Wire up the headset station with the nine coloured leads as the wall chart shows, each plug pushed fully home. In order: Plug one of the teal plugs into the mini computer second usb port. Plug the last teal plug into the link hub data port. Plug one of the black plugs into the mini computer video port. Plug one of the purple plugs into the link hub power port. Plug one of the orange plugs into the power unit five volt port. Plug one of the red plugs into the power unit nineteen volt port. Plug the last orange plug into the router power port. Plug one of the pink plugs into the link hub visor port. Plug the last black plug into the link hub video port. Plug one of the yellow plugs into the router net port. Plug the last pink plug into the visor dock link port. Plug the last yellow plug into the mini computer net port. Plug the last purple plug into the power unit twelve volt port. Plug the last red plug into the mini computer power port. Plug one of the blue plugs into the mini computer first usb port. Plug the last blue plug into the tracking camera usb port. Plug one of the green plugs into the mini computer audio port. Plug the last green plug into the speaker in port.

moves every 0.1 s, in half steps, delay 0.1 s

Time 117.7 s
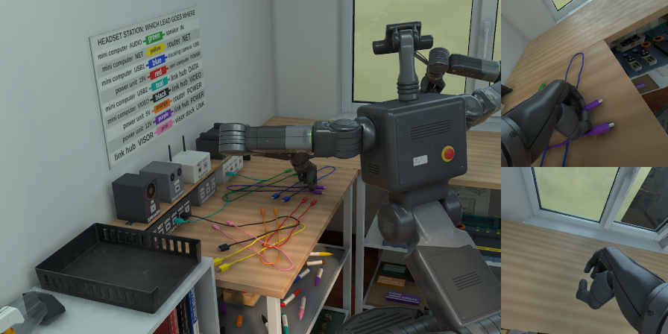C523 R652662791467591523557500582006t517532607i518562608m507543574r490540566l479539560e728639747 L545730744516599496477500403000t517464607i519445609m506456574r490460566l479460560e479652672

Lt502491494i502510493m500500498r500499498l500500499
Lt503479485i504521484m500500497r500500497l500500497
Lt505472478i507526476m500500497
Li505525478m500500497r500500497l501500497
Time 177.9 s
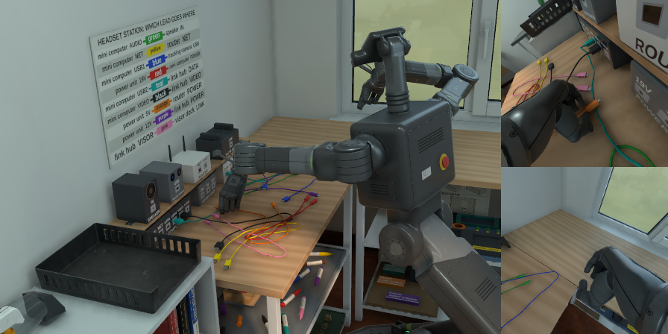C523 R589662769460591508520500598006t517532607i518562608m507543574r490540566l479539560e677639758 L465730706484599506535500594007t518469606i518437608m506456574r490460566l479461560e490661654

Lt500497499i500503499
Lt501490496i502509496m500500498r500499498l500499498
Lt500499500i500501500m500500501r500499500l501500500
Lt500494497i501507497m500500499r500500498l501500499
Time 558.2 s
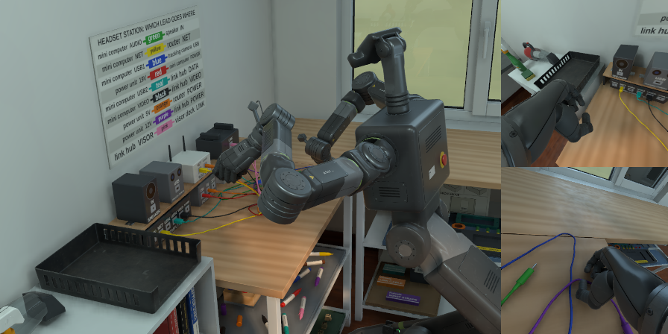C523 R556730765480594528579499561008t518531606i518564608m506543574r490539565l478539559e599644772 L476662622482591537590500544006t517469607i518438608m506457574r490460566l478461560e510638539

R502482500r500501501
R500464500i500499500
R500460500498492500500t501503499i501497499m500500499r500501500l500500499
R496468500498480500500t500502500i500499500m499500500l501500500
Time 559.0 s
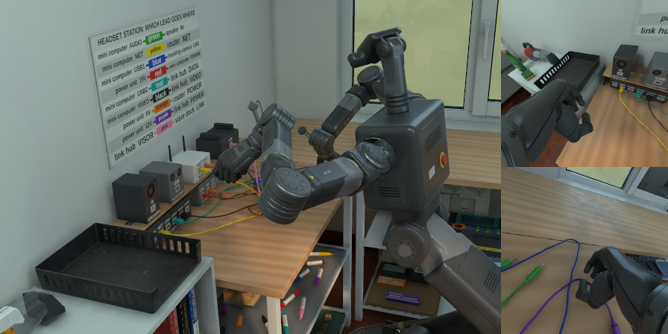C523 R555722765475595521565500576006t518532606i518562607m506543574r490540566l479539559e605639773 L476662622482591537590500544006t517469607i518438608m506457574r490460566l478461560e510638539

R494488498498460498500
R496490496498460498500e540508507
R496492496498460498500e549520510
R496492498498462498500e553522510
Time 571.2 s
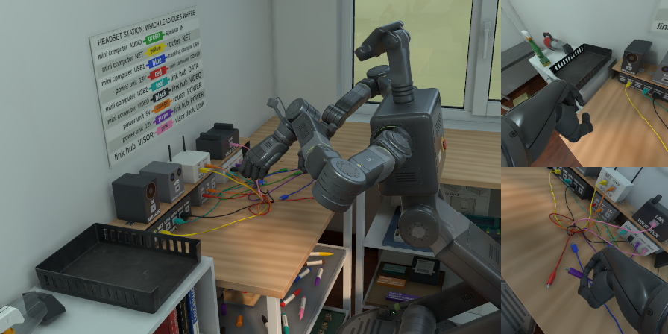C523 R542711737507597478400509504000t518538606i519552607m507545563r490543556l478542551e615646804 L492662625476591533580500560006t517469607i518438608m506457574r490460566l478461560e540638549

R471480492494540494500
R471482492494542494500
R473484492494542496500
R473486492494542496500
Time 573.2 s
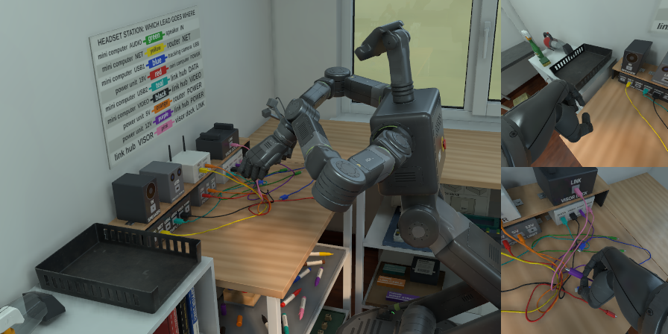C523 R508698730470589466490532594000t517538606i519552607m507545563r490543556l478542551e570640784 L492662625476591533580500560006t517469607i518438608m506457574r490460566l478461560e540638549

R460488505494542504500
R455490507494542504500
R449492510494542506500
R441494514494538506500
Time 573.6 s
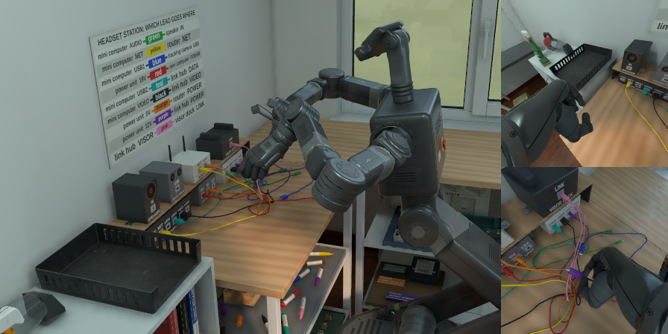C523 R498697731460587473517537591000t517538606i519552607m507545563r490543556l478542551e564640778 L492662625476591533580500560006t517469607i518438608m506457574r490460566l478461560e540638549

R430498519496526504500t504525482i505478482
R424506524t505527479i506476479
R422516530500504502500t506529476i507474476
R425528533t505527479i506476479
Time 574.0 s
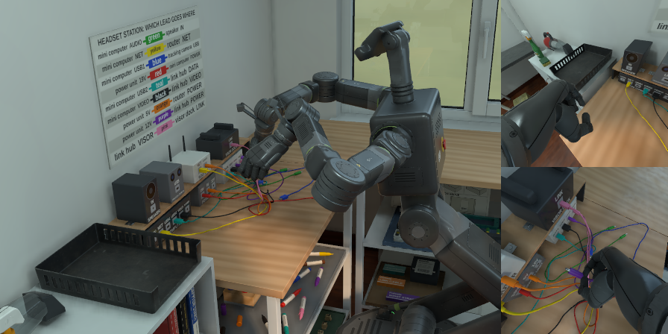C523 R484697735455586477531539587000t517539606i519552607m507545563r490543556l478542551e558642771 L492662625476591533580500560006t517469607i518438608m506457574r490460566l478461560e540638549

R432546527t504524482i505477482l500500501
R443560518t504522484i505479484m500500501r500499501
R458572505t503520487i504481487m500500502l501499501
R466578495t503518489i504483489r500499502l501499502
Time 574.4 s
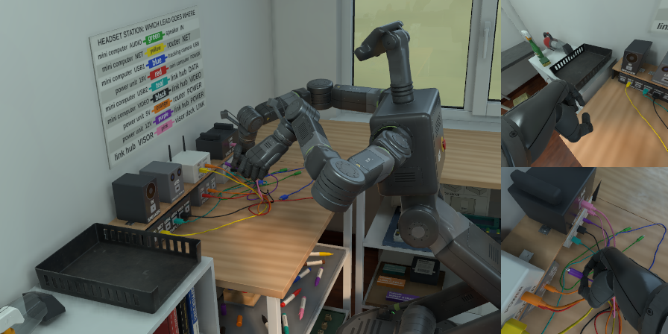C523 R470707739454586477531539586000t517539606i519552608m507545563r490543556l478542551e553649763 L492662625476591533580500560006t517469607i518438608m506457574r490460566l478461560e540638549

R477576490t502515491i503486491m500500502r500499502
R481566491t502512493i502488493m500499502r500499502l500499502
R484552493t502510495i502491495m500499503r500499502l500499502
R488536495i502491494r500500502
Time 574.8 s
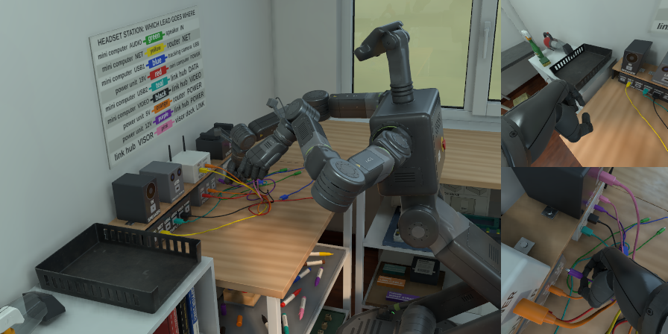C523 R465722737454586477531539587000t517538607i519552609m507544566r490541559l478541553e550657756 L492662625476591533580500560006t517469607i518438608m506457574r490460566l478461560e540638549

R494518498m500500502r500500502l501500502
R500506498t502511494i502490493m500500502
hold
R502498500t502512493i503489492
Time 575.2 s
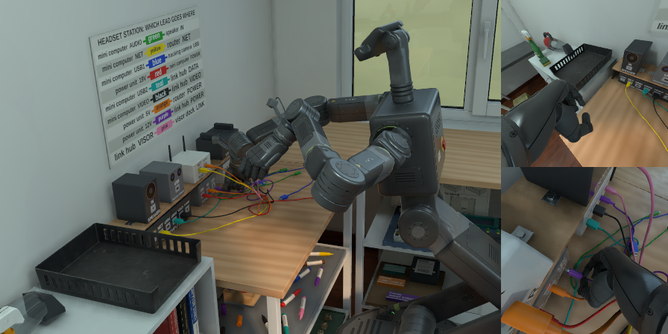C523 R464726737454586478531539587000t517538607i519552609m507543568r490541561l479540555e549659755 L492662625476591533580500560006t517469607i518438608m506457574r490460566l478461560e540637549

Rt502513492i502488492
hold
Rt502514491i503487491m500500499
hold
Rt502516490i503486490l500500499
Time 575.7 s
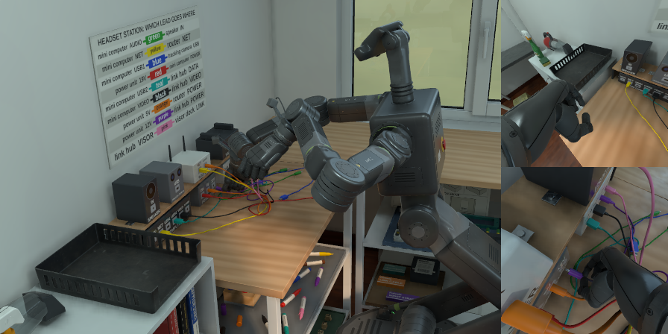C523 R463726737454586477531539587000t517538607i519552609m507543569r490541561l479540556e549659754 L492662625476591533580500560006t517469607i518438608m506457574r490460566l478461560e540637549

R506496502
hold
Rt503517489i503485489r500500499
R502498500
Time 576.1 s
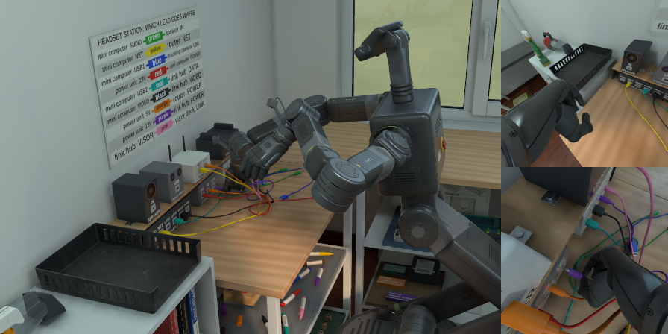C523 R464726737454586477530539587000t517538607i519552609m507543568r490541561l479540555e549658755 L492662625476591533580500560006t517469607i518438608m506457574r490460566l478461560e540637549

Rt503518488i503484488m500501499
hold
R502496504t503519487i504483487r500500499l500500499
R499496508
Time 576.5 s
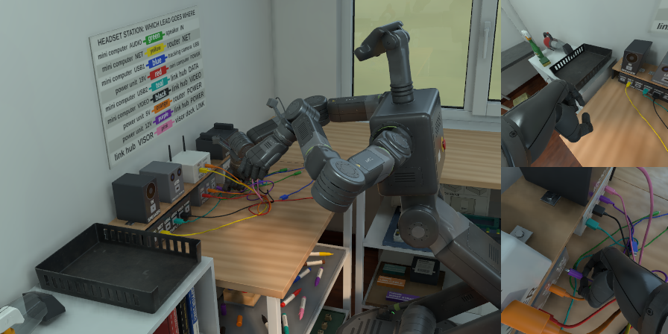C523 R464726737454586477531539587000t517538607i519552609m507544567r490541560l479540554e549658755 L492662625476591533580500560006t517469607i518438608m506457574r490460566l478461560e540638549

R499494510t503521486i504482486m500500499
R497496508
Ri505481485
R500498502t504522485
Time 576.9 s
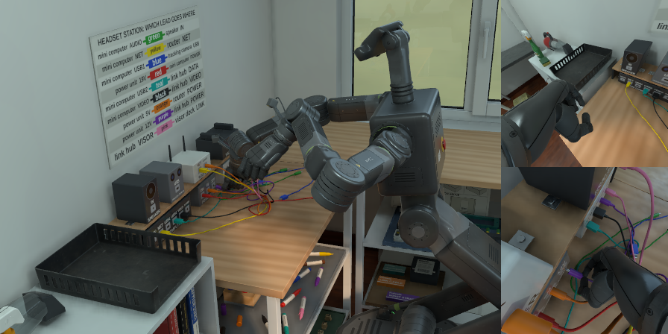C523 R463725738454586477531539587000t517538607i519552608m507544566r490541559l478540554e549658755 L492662625476591533580500560006t517469607i518438608m506457574r490460566l478461560e540638549

Rt504522484i505480484r500501499
hold
Rt504523483i505479483m500500499l500501499
hold
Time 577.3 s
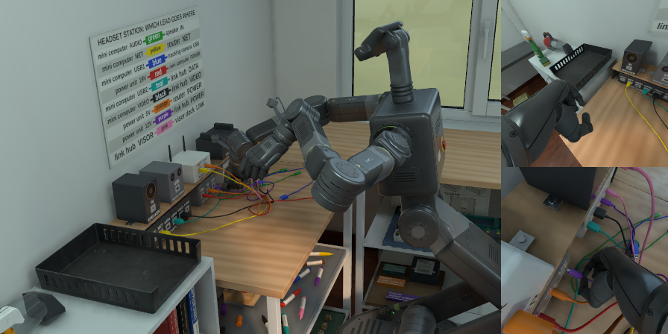C523 R463725738454586477531539587000t517538607i519552608m507544566r490542559l478540554e549658755 L492662625476591533580500560006t517469607i518438608m506457574r490460566l478461560e540638549

Rt504524482i505478482
hold
R500496500t505525481i506478481r499500499
R498496500
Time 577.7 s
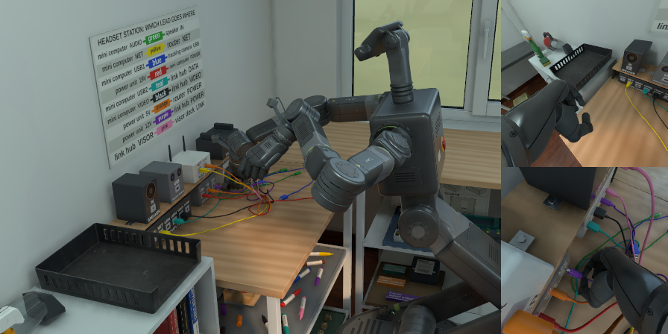C523 R463725738454586478531539587000t517538607i519552608m507544566r490542558l478541553e549658755 L492662625476591533580500560006t517469607i518438608m506457574r490460566l478461560e540638549

R498498502t505526480i506477479m500500499
hold
R500498504t505527479i506476479l501500499
R500500504
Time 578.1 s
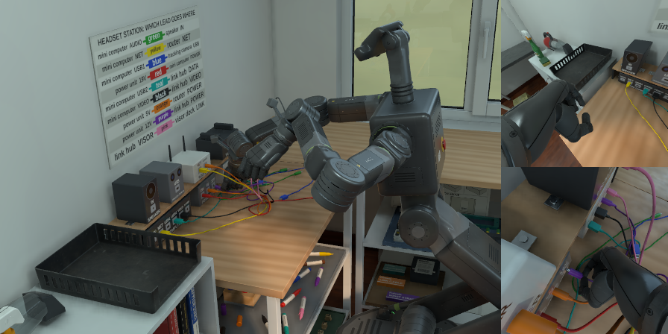C523 R462725738454586477531539587000t517538607i519552608m507544565r490542558l478541553e549658754 L492662625476591533580500560006t517469607i518438608m506457574r490460566l478461560e540638549

R500500502t506528478i507475478r500501499
R500500502
R500498502t505526480i506476479m500500499
R500496502t505524482i506478481
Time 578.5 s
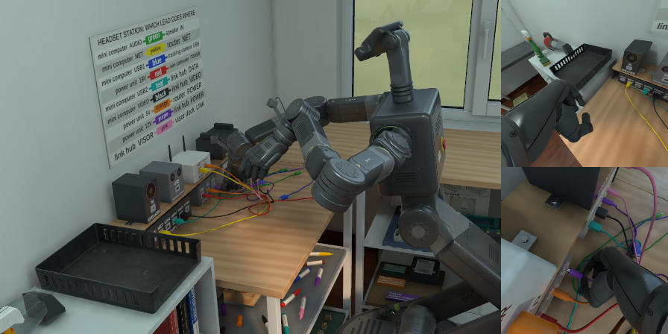C523 R462726739454586477530539587000t516539607i519552609m507544564r490543557l479541552e549659754 L492662625476591533580500560006t517469607i518438608m506457574r490460566l478461560e540637549

Rt504521485i505480484m499500500
R500494502t504519488i504482487m499500501r500499501l500500501
Rt503516490i503485489m500500502
Rt503513492i503487491m500500502r500499502l500499502
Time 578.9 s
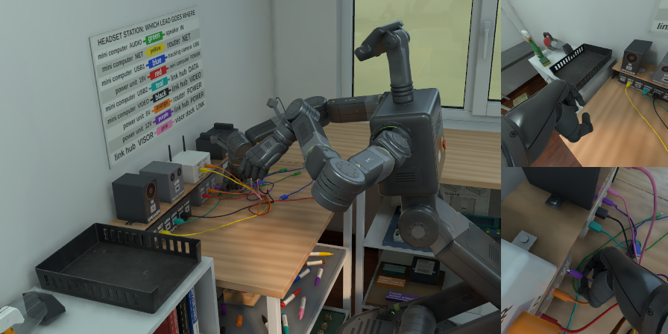C523 R462726739454586477531539587000t516538607i519552609m506544564r490542558l478541552e549659754 L492662625476591533580500560006t517469607i518438608m506457574r490460566l478461560e540637549

Rt502510494i502490493m500500503r500499502
Rt502507496i501493495r500499503l501499502
Rt502508496i502492495m500499503l501500502
R500496502
Rt502510495i501490494
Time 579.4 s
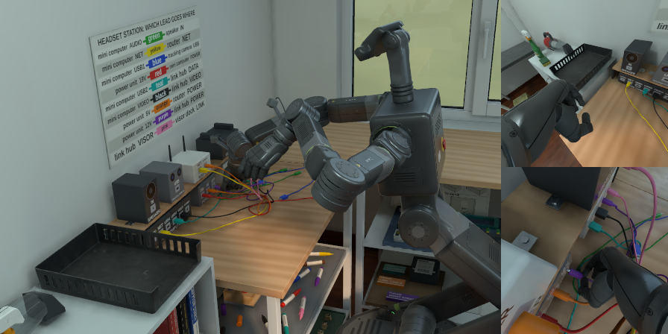C523 R462726739454586478531539587000t517538607i522553609m506544568r490541561l479540555e549659754 L492662625476591533580500560006t517469607i518438608m506457574r490460566l478461560e540638549

hold
Rt501511494i497490493
Ri499489492
R498496502t503512493i500488492
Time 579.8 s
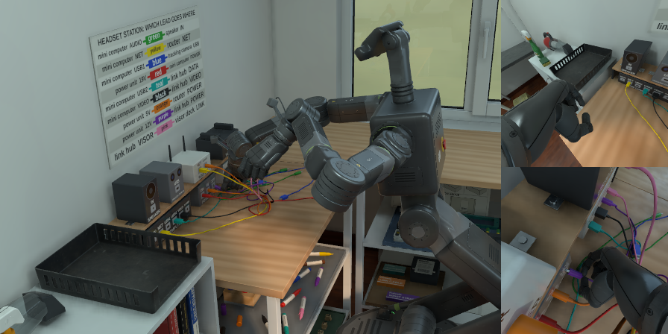C523 R462726739454586477531539587000t516538607i521553609m506543569r490541561l479540555e549659753 L492662625476591533580500560006t517469607i518438608m506457574r490460566l478461560e540638549

hold
R500498502t504513492i503487491
hold
R500496502t504514491i502486490m500501499
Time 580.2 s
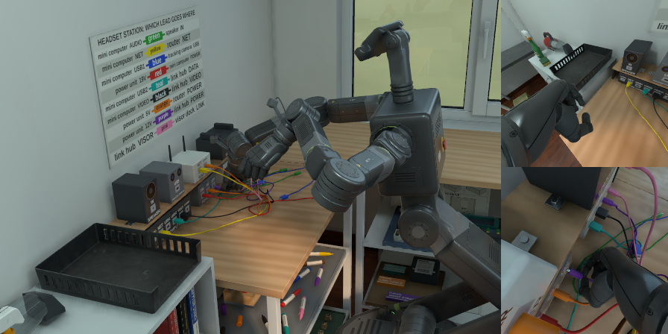C523 R462726739454586477531539587000t515538607i519552609m506543569r490541561l479540555e549659753 L492662625476591533580500560006t517469607i518438608m506457574r490460566l478461560e540637549

R500494502
hold
R500492502t504516490i503485489r500501499l500500499
hold
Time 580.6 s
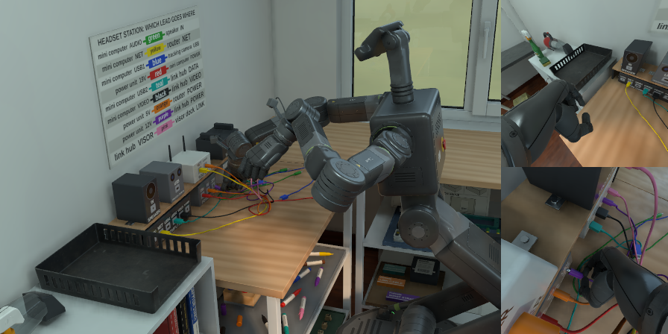C523 R462726739454586477531539587000t515539607i519552609m506544568r490541561l479540555e549659753 L492662625476591533580500560006t517469607i518438608m506457574r490460566l478461560e540637549

Rt504517489i503484488m500500499
hold
Rt505518488i504483487r500500499
hold
Rt505519487i504482486
hold
R498494504t505520486i504481485m500500499l500500499
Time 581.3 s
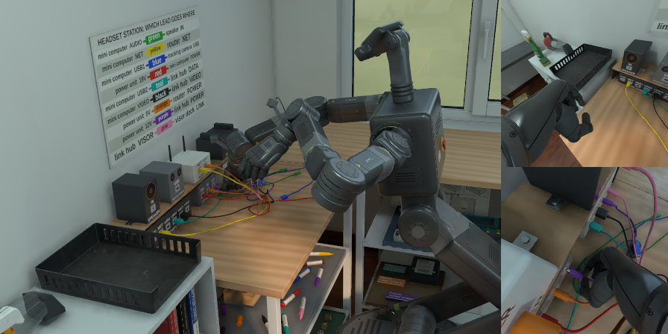C523 R462725739454586477531539587000t515539607i519552609m506544567r490542560l478540554e549659753 L492662625476591533580500560006t517469607i518438608m506457574r490460566l478461560e540637549

hold
R496490502t506521486i505480484r500500499
R496486502
R496482502t506522485i505479483
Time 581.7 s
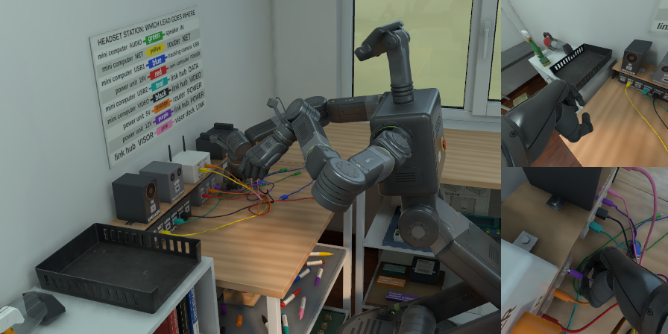C523 R462725739454586477531539587000t515539607i519552609m506544566r490541559l478540554e548658753 L492662625476591533580500560006t517469607i518438608m506457574r490460566l478461560e540637549

R496480502502502502500
R494478502t506523484i505478482m500500499r500501499l501501499
R492478503502502504500
R492480503t507524482i506477480
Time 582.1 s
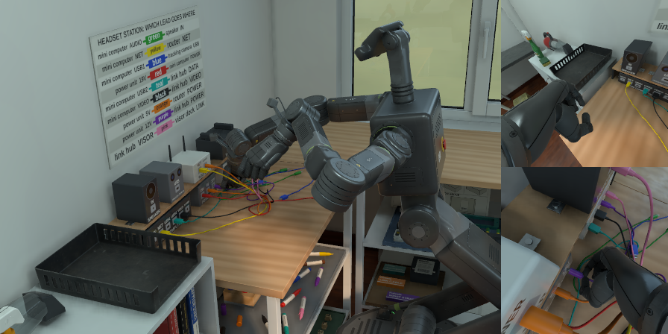C523 R462723738454586478532539587000t515539607i519553610m507544566r490542558l478541553e548658753 L492662625476591533580500560006t517469607i518438608m506457574r490460566l478461560e540637549

hold
Rt506524481i506475478m500500499
hold
Rt507525480i507475476r500500499
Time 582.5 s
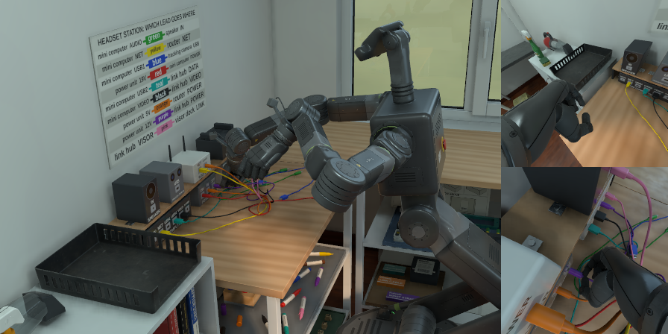C523 R461722738453586479532539587000t515539607i519553610m507544565r490542558l479541553e548657753 L492662625476591533580500560006t517469607i518438608m506457574r490460566l478461560e540637549

R496490506
Rt506526479i507474475l500500499
hold
Rt506527478i507473474m500501499
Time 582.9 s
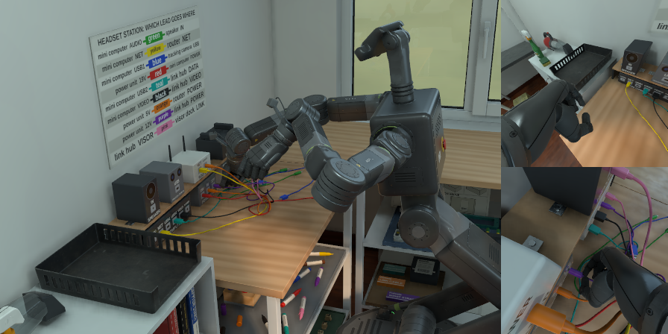C523 R461722738453586479532539587000t515540607i518554610m507544565r490542557l479541552e548657753 L492662625476591533580500560006t517469607i518438608m506457574r490460566l478461560e540637549

hold
Rt507527477i508472472r500501499
hold
Rt507528476i508471471
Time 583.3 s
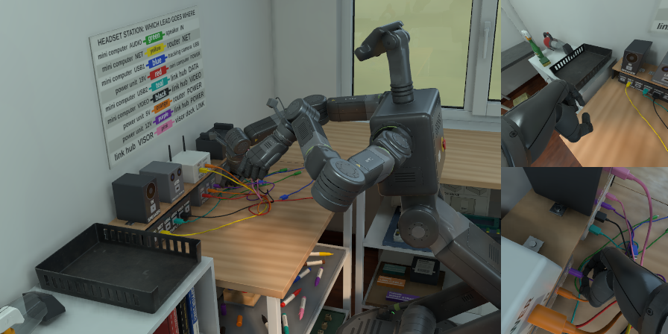C523 R461722738453586479531539587000t515540607i518554610m507545564r490543557l479541552e548657753 L492662625476591533580500560006t517469607i518438608m506457574r490460566l478461560e540637549

hold
Rt507529475i508470470m500500499l500501499
hold
hold
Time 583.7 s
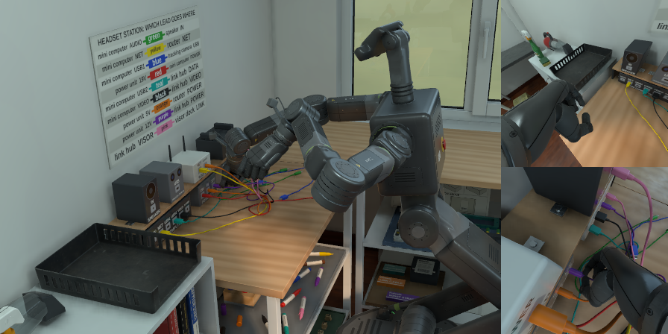C523 R461722738453586478531539587000t515541607i518555610m507545563r490543556l478542551e548657753 L492662625476591533580500560006t517469607i518438608m506457574r490460566l478461560e540637549

hold
hold
hold
hold
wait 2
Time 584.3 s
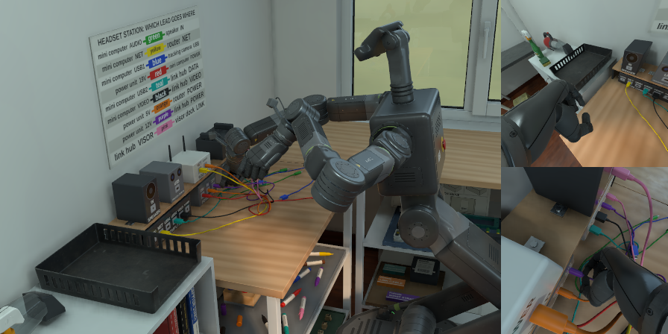C523 R461722738453586479531539587000t515542607i518556610m507545563r490543556l478542551e548657753 L492662625476591533580500560006t517469607i518438608m506457574r490460566l478461560e540637549

hold
hold
hold
hold
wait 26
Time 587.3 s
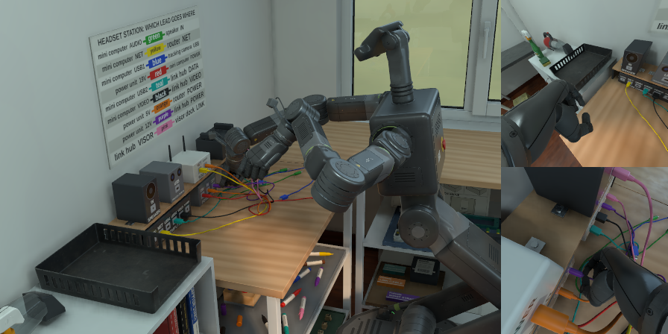C523 R461722739453586479531539587000t515542607i518556610m507545563r490543556l478542551e548657753 L492662625476591533580500560006t517469607i518438608m506457574r490460566l478461560e540637549

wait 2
R498494504502502502500
R494494506502502506500
R491494507503504510500
R487494511503502510500
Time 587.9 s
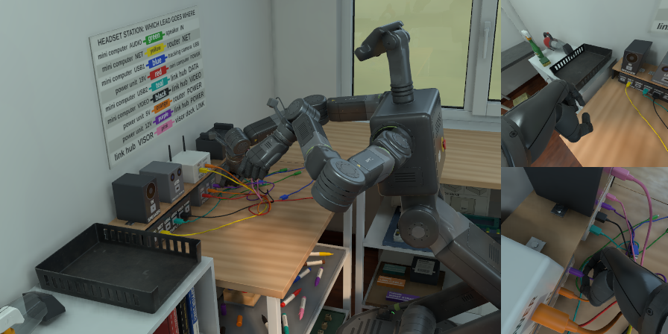C523 R460722738451585480531539587000t515542607i518556610m507545563r490543556l478542551e548657753 L492662625476591533580500560006t517469607i518438608m506457574r490460566l478461560e540637549

R483494513503502508500
R481494515
hold
R481492517
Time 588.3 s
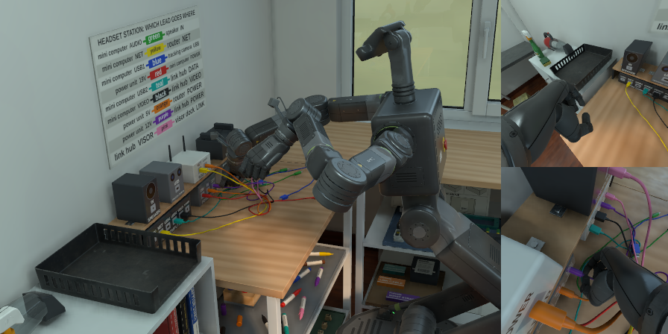C523 R460722738449584481531539587000t515543606i518557610m507545563r490543556l478542551e548657752 L492662624475591533580500560006t517469607i518438608m506457574r490460566l478461560e540637549

hold
R481492517502500506500
hold
hold
R493494510500500502500 L483506519i500499500
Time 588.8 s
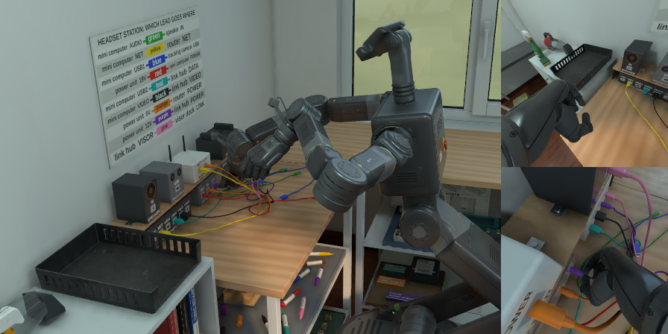C523 R460722738448583481531539587000t515543606i518557610m507545563r490543556l478542551e548657752 L492662624475591533580500560006t517469607i518438608m506457574r490460566l478461560e540637550

R504498500500500500500t508525477i508469473 L465516538500502500500i500499500
R504500498t506518485i506474480m500499502r500499501l500499501 L457528559498510498500i500500501
R506498498t503503495i502490492m500499506r500498505l501498505 L463538571496520498500i500501500
R508488499t503491501i500503498m500498509r500499506l500499506 L477542572496530498500
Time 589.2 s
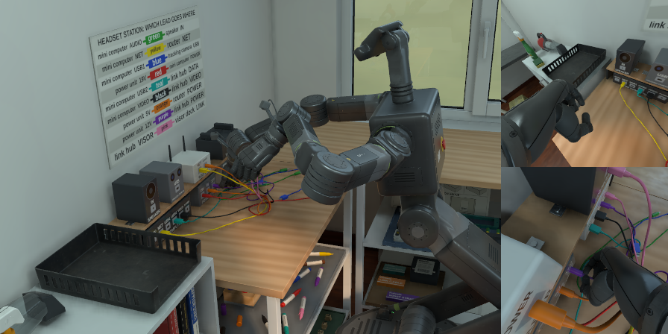C523 R460722738449584481532539587000t515541606i518556609m507544565r490542558l478541552e548657754 L484667634479592533584499554007t517468607i518437608m506456574r490460566l478461560e532633556

R510476497t502489502i499507498m500499505r500499505l501498507 L487542569496538500500
R518464499t501489502i499508499 L498538560496540500500
R524456506t500495500i499505500m500500502r500500502 L504536554496542500500
R529442510i500501500r500500502l500500501 L510536551494542500500
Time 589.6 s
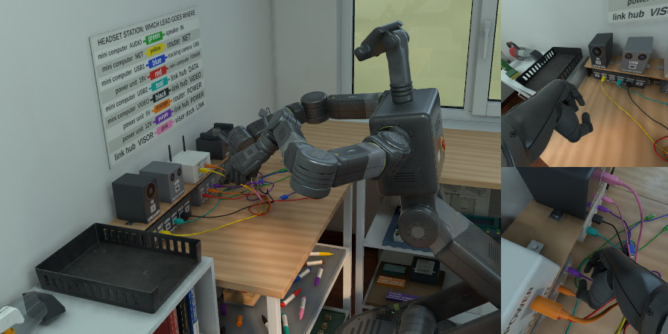C523 R463716738448583481531539587008t518530607i518563607m507543570r490541563l479539559e550653757 L483676647489593535595500530007t517468607i518437608m506456574r490460566l478461560e527634560

R533428514t500501499i500499500m500501504 L513534545494542500500e491502509
R541412513r500500502 L515532541494542500500
R549406512t500501500r500499501 L519528540496540500500
R561408513500498498500r500499501 L521528538496540500500
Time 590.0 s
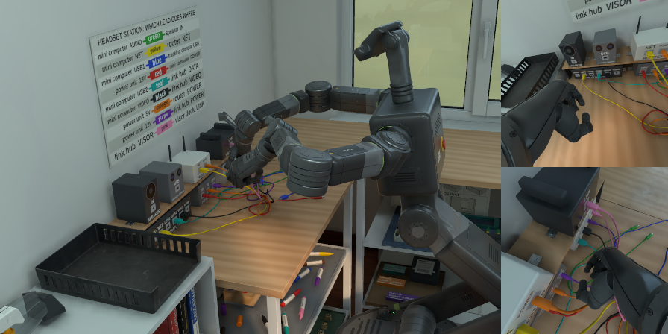C523 R470701740448583481531539587007t518531606i518563607m507544574r490541565l479539559e555644766 L486683655499595532600500502007t517468607i518437608m506456574r490460566l478461560e525634562

R573416515502496498500 L523528536494540502500
R581426518506492498500 L526530534494540502500
R589434521508488497500 L528528534494542502500
R594442527510484495500 L530530534496542502500
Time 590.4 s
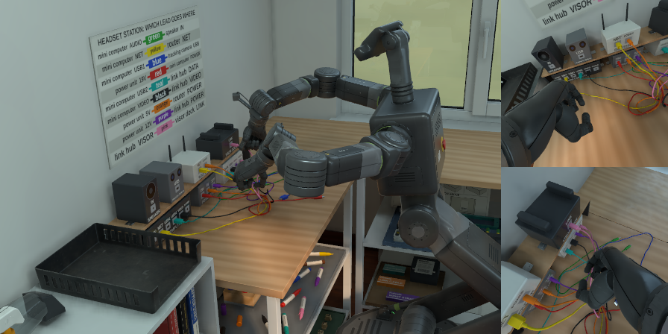C523 R485686744450584482527535589006t518532607i518563607m507544574r490540566l479539559e564636777 L491689662507596527597500475007t517468607i518437608m506456574r490460566l478461560e523636564

R596448533512482495500 L530528532496540502500
R595454539514480495500 L532530532496540502500e484500521
R595458541514480495500 L534530533494542504500e482498523
R597462545514480495500 L538532533496542504500e482498523
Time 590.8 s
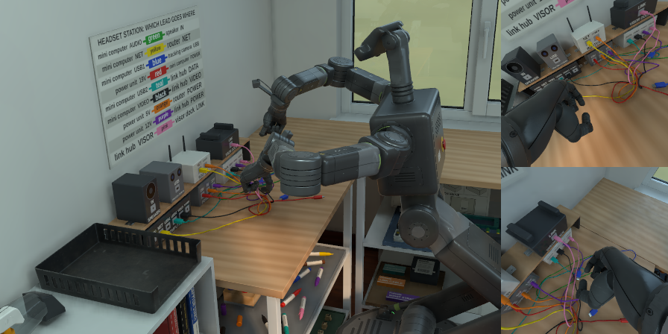C523 R504676751454587484516526595006t518532607i518563607m507544574r490540566l479539559e578630788 L497696668513597521586500448007t517468607i518437608m506456574r490460566l478461560e520636567

R595466547516478495500 L542532533496540504500
R596468551518478495500 L543534535496540504500
R594470551516478497500 L547536538496540504500
R596472553516478499500e614502537 L553542540496540504500
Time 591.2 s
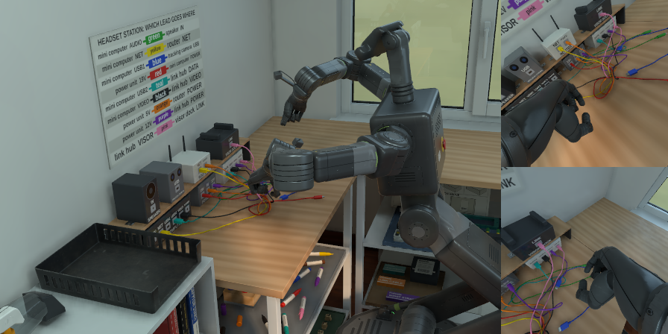C523 R521671760458590487504516599006t518532607i518563607m507544574r490540566l479539559e591628795 L504702674515598515570500429007t517468607i518437608m506456574r490460566l478461560e517637571

R594474553514480499500 L559544541498538506500
R592474553514482499500 L565548543498532504500
R592474555514484499500 L567550545500524504500
R584476550512486501500 L559544541500514502500
